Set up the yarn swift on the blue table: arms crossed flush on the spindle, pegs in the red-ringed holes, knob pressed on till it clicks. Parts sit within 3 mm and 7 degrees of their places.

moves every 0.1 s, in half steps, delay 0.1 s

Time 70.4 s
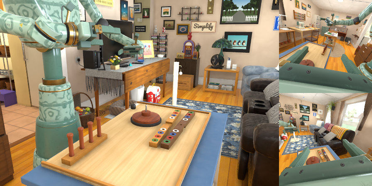C516 R473507454577508564562466429110e367485448 L484531569481509402402505520110e434492642

hold
B501501496
B502503484
L500500500 B504506469
B506509456
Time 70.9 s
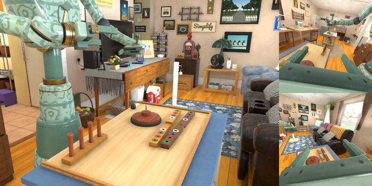C516 R470507452579508561560466427110e365485449 L485531566478509403403505523110e437492641

B508512445
B510514436
B511514431
B511514429
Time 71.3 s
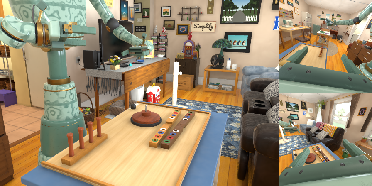C516 R455507441588508546546466418110e353485456 L490531551461509408408505540110e454492634

B510514433
B509513439
B508511447
R499498502 B506508459
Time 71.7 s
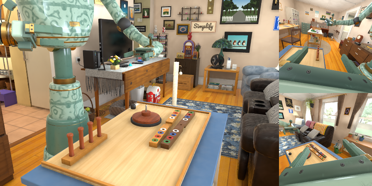C516 R437508432596508528529466410110e338485467 L492531532443509418418504557110e474492621

B504505474
B502502489
hold
hold
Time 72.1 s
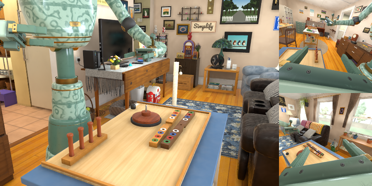C516 R430508429597508521523466409110e333485473 L492531526438509422422504563110e482492614

hold
hold
hold
hold
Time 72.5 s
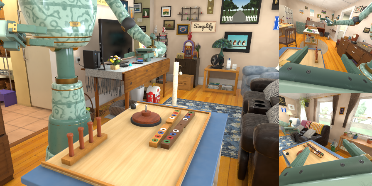C516 R430507430597508521523466409110e333485472 L492531526438509422422504562110e481492614

hold
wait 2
R500498500
Re496508500 L500498500e501510507
Le499514511
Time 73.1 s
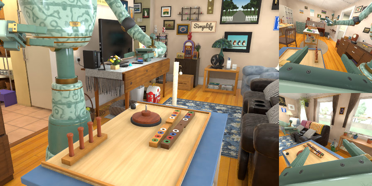C516 R430507430597508521523466409110e333485472 L492531526438509422422504562110e481492614

Re492512498 Le499516511
Re493510497 Le501514512
Re490514498 Le500518513
Re490516498 Le500520513
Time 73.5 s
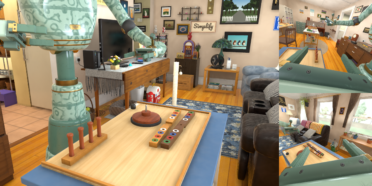C516 R430507430597508521523466409110e331487472 L492531526438509422422504562110e481495616

Re490518498 Le500522513
Re490520498 Le500524513
Re489520495 Le501526516
R499498502e487522494 Le501528516
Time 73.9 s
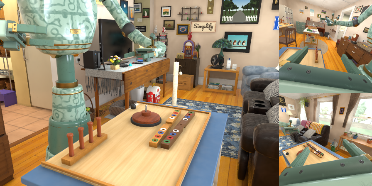C516 R430507430597508521523466409110e329491471 L492531526438509422422504562110e482500619

Re489524495 Le502528514
Re489524495 Le504530515
R498496499e488526492 Le504532515
Re488526492 Le504534515
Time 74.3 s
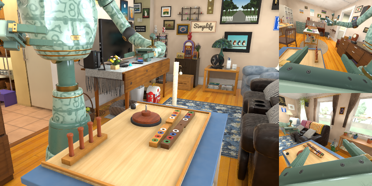C516 R430507430597508521523467409110e327496470 L492531526438509422422504562110e482506622

Re489526490 Le505534513
Re491528491 Le505534513
Re491526491 Le506534511
Re491526491 Le506534511
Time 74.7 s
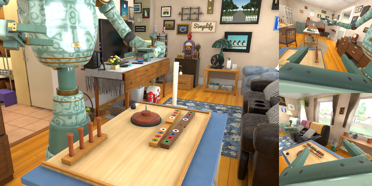C516 R430507429597508521523466409110e324502468 L492531526438509422422504562110e483513626

R499498502e492526489 Le507534510
Re492526489 Le507534510
Re492524489 L502498501e507534508
Re493524488 Le507534508
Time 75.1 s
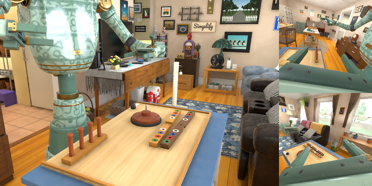C516 R430507430597508521523466409110e322508466 L492531526438509422422504562110e485521628

Re494526489 Le508534506
Re494526489 Le508534506
Re494524489 Le508534506
Re494524489 Le509532504
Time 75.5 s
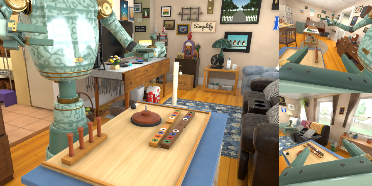C516 R430507430597508521523467409110e321513463 L492531526438509422422504562110e487528629

Re496522489 Le509532504
Re494522489 Le510532502
R499500502e495522487 Le512532503
Re497522488 Le512532503
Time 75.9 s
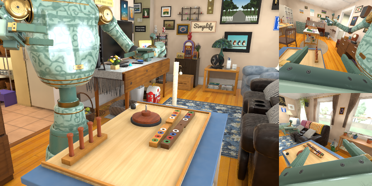C516 R430507430597508521523467409110e320518460 L492531526438509422422504562110e489536630

Re497522488 Le511532501
Re497520488 Le511532501
Re499522488 L499500502e512532499
Re499522488 Le512532499
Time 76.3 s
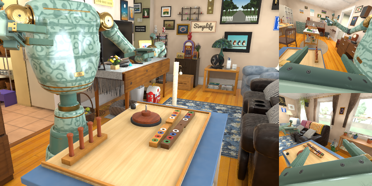C516 R430507430597508521523467409110e319523457 L492531526438509422422504562110e492543630

Re499520488 Le514532498
Re499520488 Le514532498
Re499520488 Le515530496
R499500502e500518491 Le512526497
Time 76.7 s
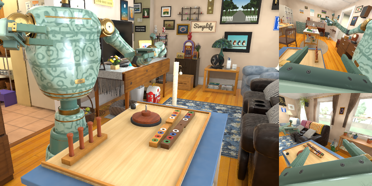C516 R430507430597508521523466409110e319527455 L492531526438509422422504563110e495549630

Re499514493 Le511522496
Re499512493 Le508518497
Re501510494 L500502500e508516497
Re500510496 Le507514499
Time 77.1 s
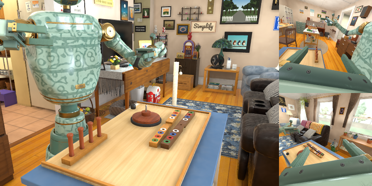C516 R430507430597508521523466409110e319530453 L492531526438509422422504563110e498554629

Re500510496 Le505514498
hold
Re499506497 Le503508499
hold
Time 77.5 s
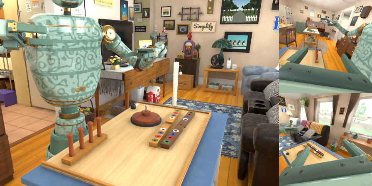C516 R430507430597508521523466409110e319532452 L492531526438509422422504563110e499557628

R500502500
hold
hold
L514526493509496495460
L532552484515494492460
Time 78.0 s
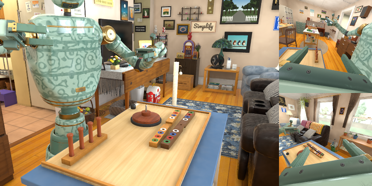C516 R430507430597508521523466409110e319532451 L492531526438509422422504563110e499557628

L546570477521492488460
L556582475526490486481
L558588474529488485500
L561590473530488483500
